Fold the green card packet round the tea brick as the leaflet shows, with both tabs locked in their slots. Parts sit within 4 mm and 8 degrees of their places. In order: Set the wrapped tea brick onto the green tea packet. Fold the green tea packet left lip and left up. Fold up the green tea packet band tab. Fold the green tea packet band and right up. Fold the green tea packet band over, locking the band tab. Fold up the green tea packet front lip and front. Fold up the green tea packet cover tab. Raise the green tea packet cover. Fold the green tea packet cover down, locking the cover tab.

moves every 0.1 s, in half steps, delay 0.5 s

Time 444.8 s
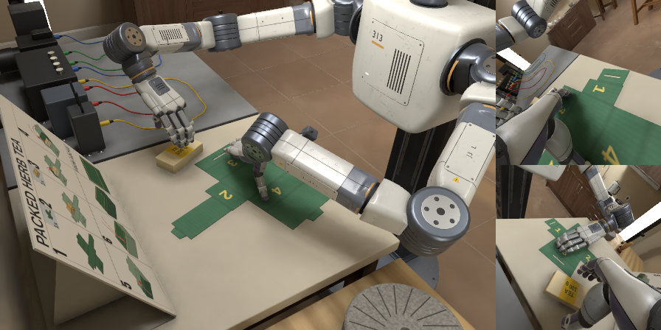C538 R459646464500600500580500440084t515497624i521596625m504596625r488596622l472597606e485616536 L506665444499600502529502404096t515537606i521370607m504370608r487369605l469376585e578631376

R501540498
R498524499
hold
hold
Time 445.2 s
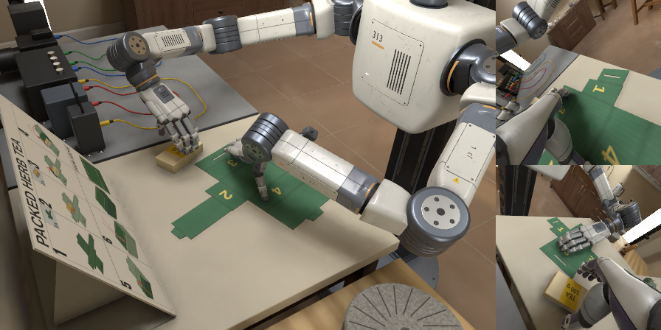C538 R461651462500600500583500444084t515497624i521596625m504596625r488596622l472597606e485618536 L506665444499600502529502404096t515537606i521370607m504370608r487369605l469376585e578631376

hold
Rt500507500i500494500m500494500r500495500l500489503
Rt500513500i500488500m500488500r500489500l500486503
Rt500513500i500489500m500488500r500489500
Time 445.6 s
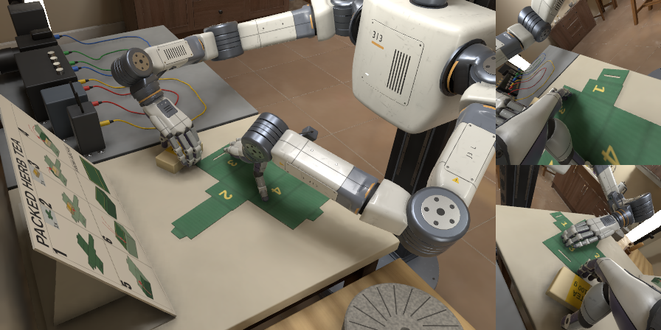C538 R462659462500600500583500444084t515497624i521596625m504596625r488596622l472597606e486621536 L506665444499600502529502404096t515537606i521370607m504370608r487369605l469376585e578631376

Rt500512500i500489500m500488500r500489500l500493501
Rt500502500i500499500m500499500r500494500l500499500 Lm499505503
Rt500506500i500497500m500499500r500494500l500498500
Rt501512499i500495499m500498499r500497500
Rt501515499i500493500 L499514498t499495504m499505504
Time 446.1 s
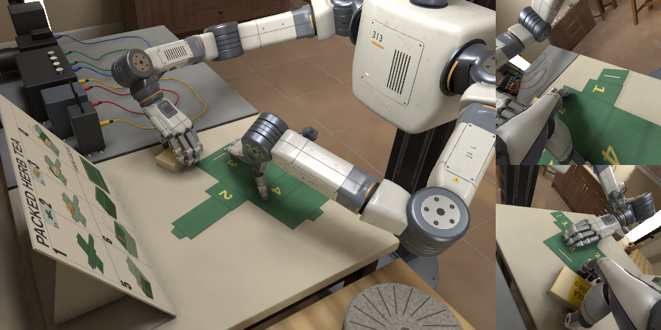C538 R462659462500600500583500444072t515503624i521590626m504590625r488591622l472587609e486622536 L506665444499600502529502404096t515537606i521370607m504370608r487369605l469376585e578631376

Rm500497500
Rt500515499i500492500m500495500r500497499l500497500
Rt500514498i500491499
Lt499496503
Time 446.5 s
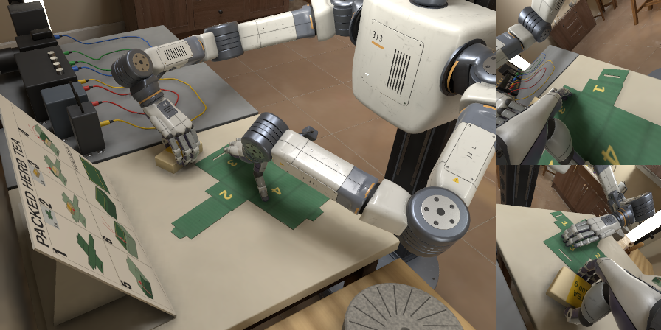C538 R462659462500600500583500444057t515511624i521583626m504583625r488582622l472582609e486622536 L506665444499600501529502404096t515537606i521370607m504370608r487369605l469376585e578631376

Rt500515498
hold
R498494499 L497514497497492497500m498506503
R498482499 L493514494497476497500
R496466499 L490514491497462497500
R498456499 L491514489497456497500
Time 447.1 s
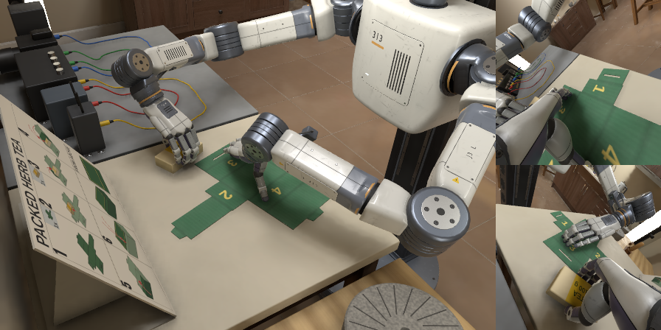C538 R462659462500600500583500444053t516513624i521581625m504581625r487581621l472579609e486622536 L506665444499600501529502404096t515536606i521370607m504369608r487369605l469376585e578631376

R498448499 L491514489499454498500t503497503m496506504
R499448498t499515498i500493499l501499500 L491514487499454498500
R499452498 L491514487499454498500t505498502m496507504
R499458498 L493514488499454496500t507498502e511496493
R500470500 L491514487499454496500t508498502
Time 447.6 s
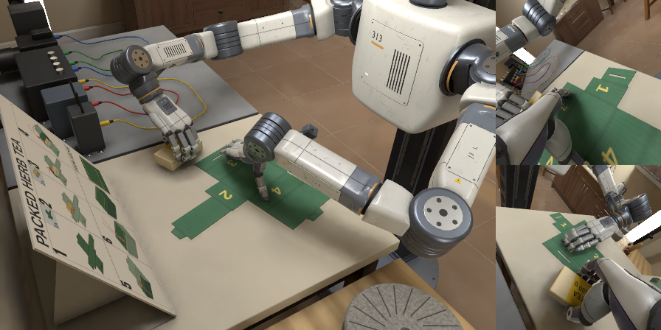C538 R462656462500600500583500444053t516513624i521581625m504581625r487581621l472579609e486620536 L505665443499600501540501408096t512536606i521370607m505369608r487369605l469376585e579631375

R500484500 L491514487499452498500t508498502
R498496499 L489514486499452498500m496507504
L489514486499452496500t505498502
L491514489499452496500t505498502
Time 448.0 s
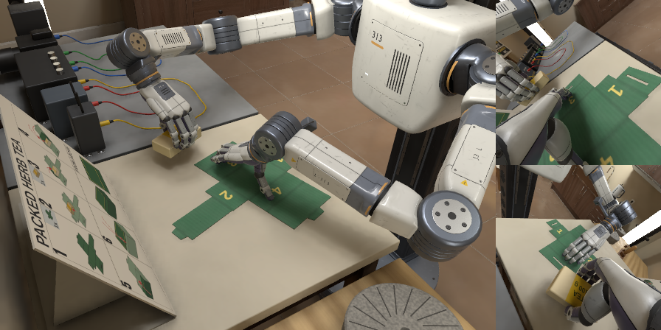C538 R462646462500600500583500444053t516513624i521581625m504581625r487581621l472579609e485616535 L503665442498600501563501423096t510535606i521370607m504369608r487369605l469376585e582631374

Rt498515498l500499500 L491514489499452496500
L491514487499454498500
L489514486499454496500t502498501m498506504
L489514486499452496500
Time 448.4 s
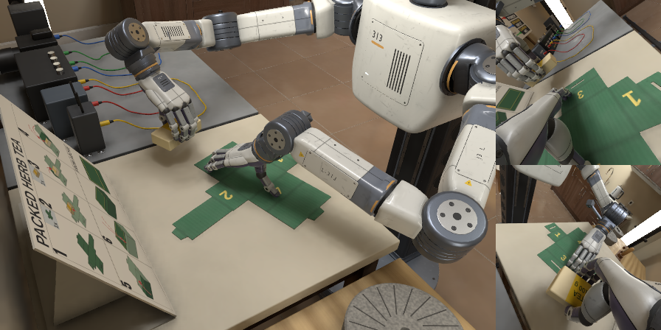C538 R462642462500600500583500444053t516513624i521581625m504581625r487581621l473579609e485614535 L501665440498600500582502443096t515536606i521370607m504370608r487369605l469376585e583631373

L491514487499452496500
L491514487499452496500t501499501
L491514487499452496500t500499501
L489514486499452496500
